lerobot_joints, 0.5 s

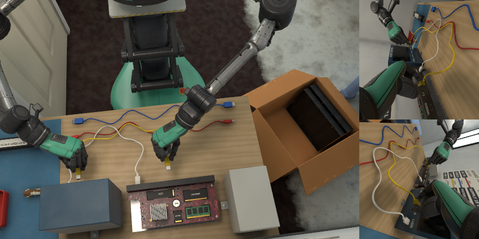R joints 80 61 -75 83 117 -46 -95, 631 -256 98, 58 4 -81, 0 100 5, 2, tips 14 35 124, 16 59 125, 6 45 62, -10 43 56, -22 42 50. L joints 100 33 -103 87 92 -26 -48, 632 7 96, 59 -4 -80, -1 100 -5, 3, tips 16 -34 124, 17 -58 125, 7 -45 63, -10 -43 56, -22 -42 51. Torso joints 227. Base. Camera 883 12 1004, -37 5 -93, 13 99 0
{"right_j1.pos": 79.8, "right_j2.pos": 60.6, "right_j3.pos": -75.1, "right_j4.pos": 83.1, "right_j5.pos": 116.7, "right_j6.pos": -46.1, "right_j7.pos": -95.1, "right_grip.pos": 3, "right_thumb_x.pos": 13.7, "right_thumb_y.pos": 34.9, "right_thumb_z.pos": 124.2, "right_index_x.pos": 15.7, "right_index_y.pos": 59.4, "right_index_z.pos": 125.0, "right_middle_x.pos": 6.4, "right_middle_y.pos": 45.3, "right_middle_z.pos": 62.5, "right_ring_x.pos": -10.0, "right_ring_y.pos": 43.4, "right_ring_z.pos": 55.7, "right_little_x.pos": -22.0, "right_little_y.pos": 41.6, "right_little_z.pos": 50.4, "left_j1.pos": 99.9, "left_j2.pos": 33.3, "left_j3.pos": -103.1, "left_j4.pos": 86.7, "left_j5.pos": 91.6, "left_j6.pos": -25.6, "left_j7.pos": -48.0, "left_grip.pos": 3, "left_thumb_x.pos": 16.0, "left_thumb_y.pos": -33.7, "left_thumb_z.pos": 124.5, "left_index_x.pos": 16.6, "left_index_y.pos": -58.3, "left_index_z.pos": 125.3, "left_middle_x.pos": 6.9, "left_middle_y.pos": -44.8, "left_middle_z.pos": 62.6, "left_ring_x.pos": -10.1, "left_ring_y.pos": -43.3, "left_ring_z.pos": 55.8, "left_little_x.pos": -21.8, "left_little_y.pos": -41.6, "left_little_z.pos": 51.0, "t1.pos": 227.0, "forward.pos": 0.0, "left.pos": 0.0, "turn_left.pos": 0.0}

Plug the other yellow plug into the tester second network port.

{"right_j1.pos": 76.4, "right_j2.pos": 56.3, "right_j3.pos": -75.0, "right_j4.pos": 77.2, "right_j5.pos": 116.4, "right_j6.pos": -43.1, "right_j7.pos": -97.8, "right_grip.pos": 0, "right_thumb_x.pos": 14.7, "right_thumb_y.pos": 48.9, "right_thumb_z.pos": 119.2, "right_index_x.pos": 17.7, "right_index_y.pos": 45.4, "right_index_z.pos": 120.0, "right_middle_x.pos": 6.3, "right_middle_y.pos": 45.2, "right_middle_z.pos": 63.2, "right_ring_x.pos": -10.1, "right_ring_y.pos": 43.5, "right_ring_z.pos": 55.6, "right_little_x.pos": -21.7, "right_little_y.pos": 41.6, "right_little_z.pos": 50.2, "left_j1.pos": 96.4, "left_j2.pos": 30.3, "left_j3.pos": -104.5, "left_j4.pos": 80.3, "left_j5.pos": 92.9, "left_j6.pos": -22.3, "left_j7.pos": -50.9, "left_grip.pos": 0, "left_thumb_x.pos": 17.0, "left_thumb_y.pos": -47.6, "left_thumb_z.pos": 119.5, "left_index_x.pos": 18.4, "left_index_y.pos": -44.7, "left_index_z.pos": 120.2, "left_middle_x.pos": 6.8, "left_middle_y.pos": -44.9, "left_middle_z.pos": 62.5, "left_ring_x.pos": -10.2, "left_ring_y.pos": -43.6, "left_ring_z.pos": 55.6, "left_little_x.pos": -21.4, "left_little_y.pos": -41.6, "left_little_z.pos": 51.0, "t1.pos": 226.5, "forward.pos": 0.0, "left.pos": 0.0, "turn_left.pos": 0.0}
